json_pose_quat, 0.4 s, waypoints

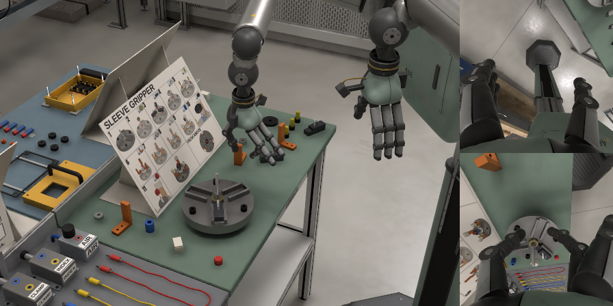R 503 -197 159, -1 2 -100, -68 73 2, 36, tips 0 -28 144, 23 103 129, 0 26 146, -23 103 129. L 311 129 400, 0 0 -100, 0 -100 0, 126, tips 0 76 145, 23 -74 147, 0 -74 147, -23 -74 147. Base. Camera 852 1096 1119, -19 -79 -59, -97 24 -1
{"right": {"position": [0.503, -0.197, 0.159], "rotation": [0.000, 0.368, -0.930, -0.010], "gripper": 0.036, "thumb": [0.000, -0.028, 0.144], "index": [0.023, 0.103, 0.129], "middle": [0.000, 0.026, 0.146], "ring": [-0.023, 0.103, 0.129]}, "left": {"position": [0.311, 0.129, 0.400], "rotation": [0.001, 1.000, 0.000, -0.001], "gripper": 0.126, "thumb": [0.000, 0.076, 0.145], "index": [0.023, -0.074, 0.147], "middle": [0.000, -0.074, 0.147], "ring": [-0.023, -0.074, 0.147]}, "base": [0.000, 0.000, 0.000]}

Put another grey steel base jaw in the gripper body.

{"right": {"position": [0.436, -0.274, 0.122], "rotation": [0.000, 0.155, -0.988, -0.008], "gripper": 0.035}, "left": {"position": [0.311, 0.130, 0.400]}}
